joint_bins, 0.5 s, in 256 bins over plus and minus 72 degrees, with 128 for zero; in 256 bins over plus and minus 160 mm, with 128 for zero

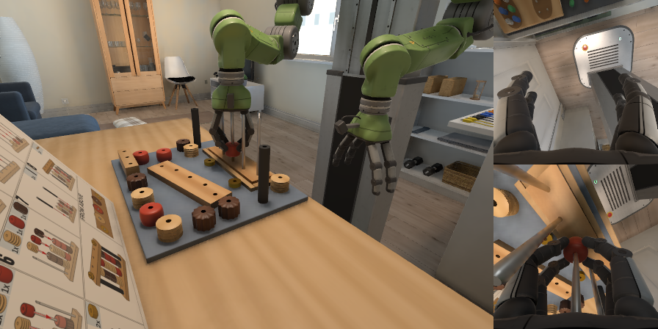R joints -31 -29 58 72 136 124 19, 370 -24 856, 0 0 -100, -86 52 0, 18, tips 19 -17 146, 18 17 146, -18 18 146, -18 -18 146. L joints -2 -65 25 121 29 -97 107, 141 197 808, 0 0 -100, -26 -97 0, 126, tips 18 74 147, 18 -74 147, -18 -74 147, -18 74 147. Torso joints 780. Base. Camera 665 528 1095, -47 -77 -43, -85 52 0

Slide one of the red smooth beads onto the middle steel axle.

128 126 134 129 124 135 123 49 129 119 131 127 138 131 127 137 131 127 119 131 128 128 128 128 128 128 128 255 128 128 128 128 128 128 128 128 128 128 128 128 128 128 128 128
